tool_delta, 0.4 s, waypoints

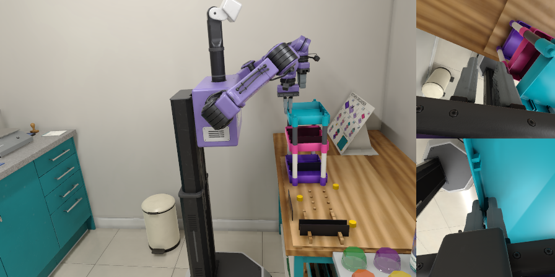R 341 402 1427, 0 100 0, 99 0 -15, 10. L 467 333 1650, 0 100 -1, 9 -1 -100, 25. Base. Camera 1550, -3 33 94, 100 9 0

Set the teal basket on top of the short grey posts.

R500500500501500502512 L500500500500501501500 B500500500
